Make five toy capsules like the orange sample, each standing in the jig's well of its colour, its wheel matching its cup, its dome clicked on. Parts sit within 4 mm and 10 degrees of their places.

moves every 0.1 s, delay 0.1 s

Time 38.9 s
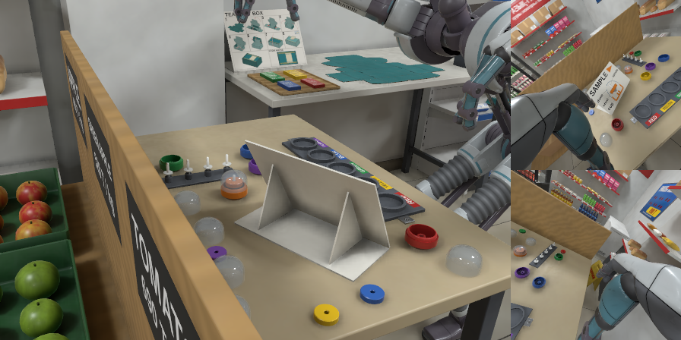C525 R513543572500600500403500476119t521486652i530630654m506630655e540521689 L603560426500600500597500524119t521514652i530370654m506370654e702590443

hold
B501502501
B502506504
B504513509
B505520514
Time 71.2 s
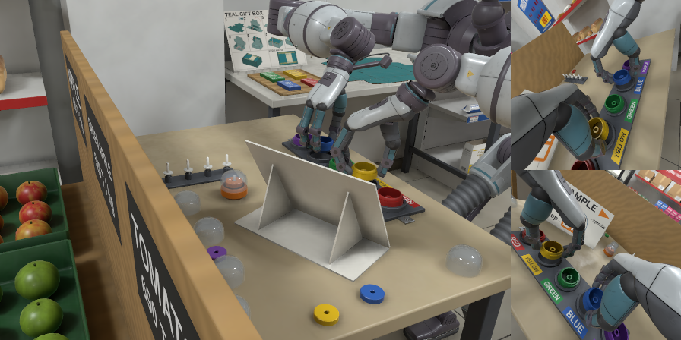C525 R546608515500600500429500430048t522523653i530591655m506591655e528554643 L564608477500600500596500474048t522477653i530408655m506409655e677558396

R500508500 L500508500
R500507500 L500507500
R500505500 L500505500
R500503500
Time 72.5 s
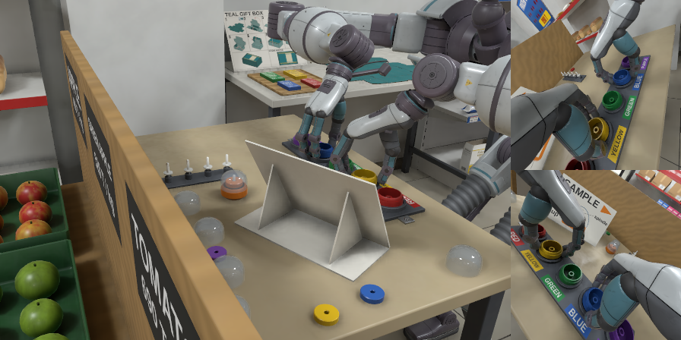C525 R546612515500600500429500430051t521521653i530593655m506592655e528556643 L564612476500600500596500474051t522479653i530407655m506408655e677560396

R500498500t500495500i500506500m500506500 L500497500t500504500i500495500m500493500
R500494500t500494500i500507500m500510500 L500493500t500507500i500493500m500489500
R500489500t500495500m500507500 L500487500t500505500i500494500m500492500
R500486500t500499500m500503500 L500484500i500497500m500497500
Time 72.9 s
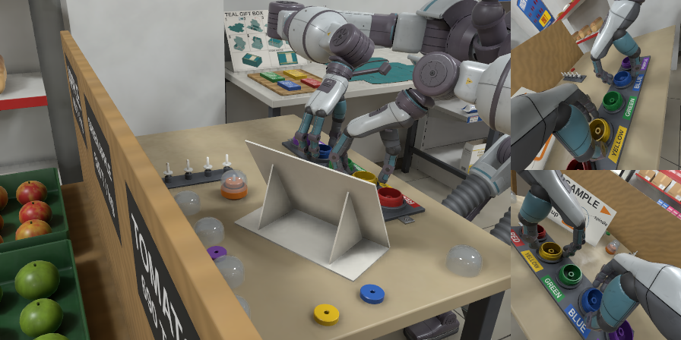C525 R546610515500600500429500430063t521516653i530599655m506600655e528555643 L564610476500600500596500474063t521484653i530401655m506400655e677559396

R500488500 L500485500m500501500
R500491500e501491499 L500490500
L500495500t500499500
Lt500499500
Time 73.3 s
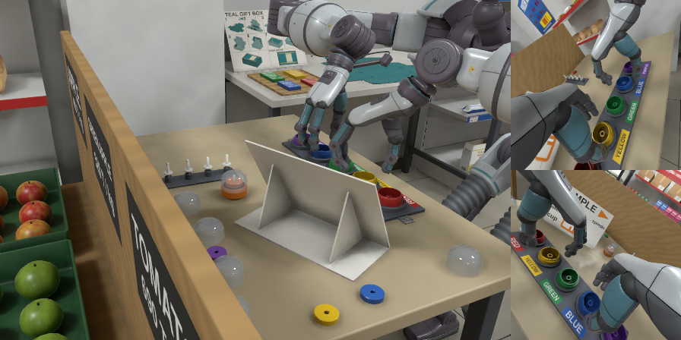C525 R546605515500600500429500430064t521516653i530600655m506601655e528552643 L564604476500600500596500474066t521485653i530400655m506399655e677557396

Ri499500500
hold
hold
Lt500503501i499496501m500506498
Lt500512501i497486501m500522487
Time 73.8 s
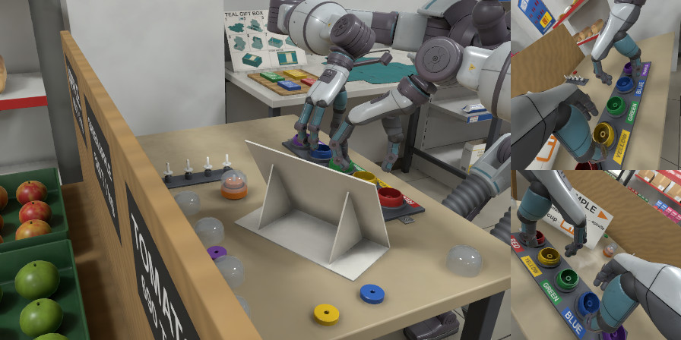C525 R546605515500600500429500430064t521516653i529600655m506601655e528552643 L564604476500600500596500474065t521485653i530399655m506400654e677557396

Lt500522500i494479500m501539465
Lt500524498i493480498m503539449
Lt500519497i494484497m501522456
Lt500510498m501508477
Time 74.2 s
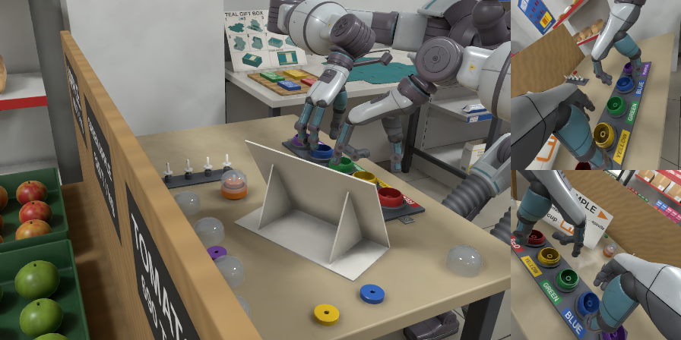C525 R546605515500600500429500430064t521516653i529600655m506601655e528552643 L564604476500600500596500474080t521510653i523375654m508444604e677557396

Li499496499m501503491
Lm501501494
hold
Rt500497501i499504501m500494498 Lm500499497
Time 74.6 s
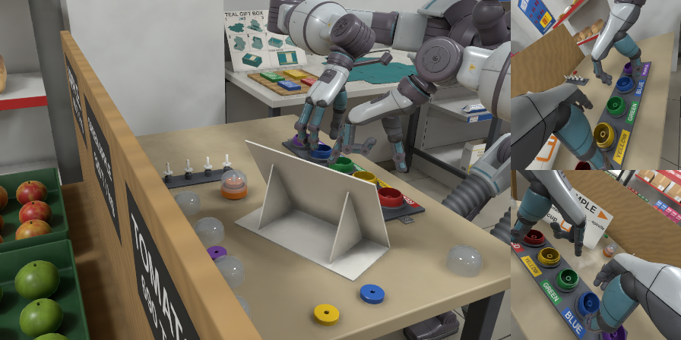C525 R546605515500600500429500430064t521516653i529600655m506601655e528552643 L564604476500600500596500474086t521514652i522371653m509446594e677557396

Rt500488501i497514501m500478486
Rt500478500i494522500m501461465
Rt500476498i493521498m502461449
Rt500481498i495516497m501478457
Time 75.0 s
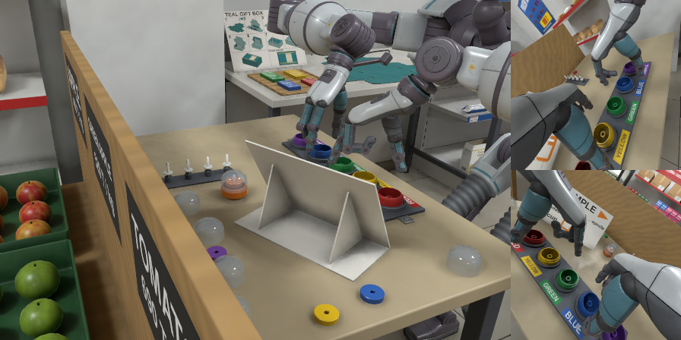C525 R546605515500600500429500430073t521500654i525618656m507569631e528552643 L564604476500600500596500474086t521514652i522371653m508446593e677557396

Rm501492478
Rm501498490
Rm501499494
hold
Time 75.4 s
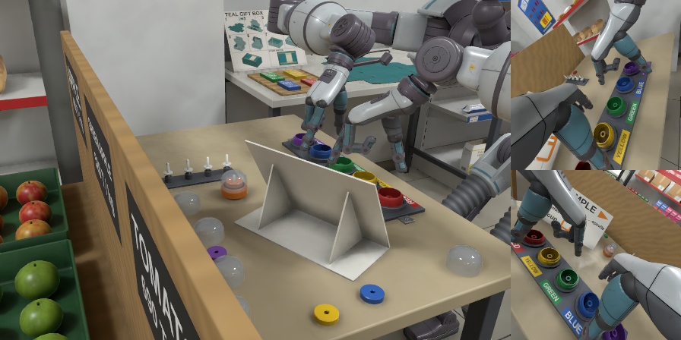C525 R546605515500600500429500430084t521486652i522628653m508554597e528552643 L564604476500600500596500474086t521514652i522371653m508446593e677557396

hold
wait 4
R499498500t500505501i500499500 L498500500t500499500i500501500
R498496499t500507501i499496501 L497500500t500496501i500504501
R494495498t500507501i499495501 L495499501t500495501
